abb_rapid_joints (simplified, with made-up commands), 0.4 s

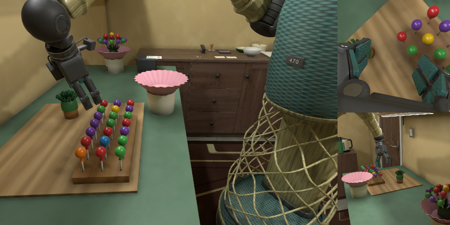R joints 123 14 30 78 -52 -84 27, 830 -229 139, -26 -40 -88, -19 91 -36, 90. Torso joints 614. Camera 917 392 380, -46 -76 -46, -86 51 2
MoveAbsJ [122.6,13.9,30.1,77.8,-51.8,-83.6,26.7], v10, fine, tool0;
g_MoveTo 89.9;
Set_torso [614.4];

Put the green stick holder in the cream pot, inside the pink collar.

MoveAbsJ [122.8,18.7,33.0,79.5,-57.0,-79.2,11.9], v80, fine, tool0;
